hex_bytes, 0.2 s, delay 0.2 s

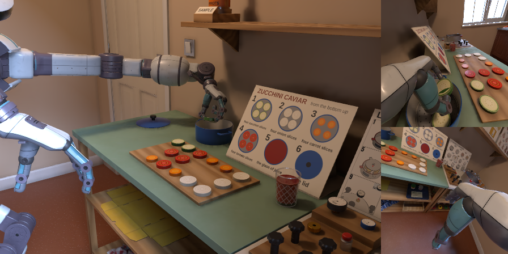R -301 357 686, 0 100 0, 100 0 9, 119, tips 21 -14 152, 30 130 154, 6 130 155. L 83 445 1434, -25 87 -42, -70 14 70, 33, tips 23 -22 139, 23 -95 141, 9 -55 84. Base. Camera 543, 0 32 95, 100 0 0

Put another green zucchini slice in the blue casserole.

8008008008008008000008008008008008008008008008007BF822888800800800C10800800800800800800800800800800800800
